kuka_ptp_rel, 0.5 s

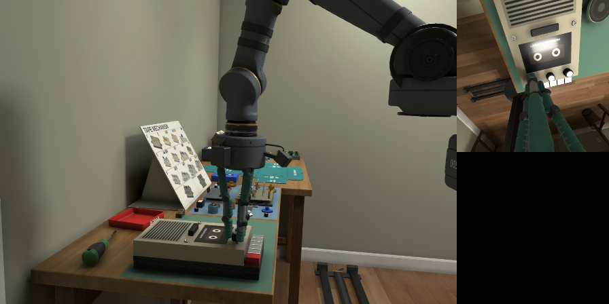R joints 40 -23 44 122 -4 16 -51, 483 -197 87, 1 0 -100, 50 -87 1, 18. Torso joints 840. Base. Camera 393 539 350, 15 -98 -13, -99 -15 3

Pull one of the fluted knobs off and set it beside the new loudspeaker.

PTP_REL {A1 -0.06, A2 0.07, A3 -1.14, A4 0.00, A5 -0.35, A6 1.35, A7 -0.35}
GRIP(9.7)
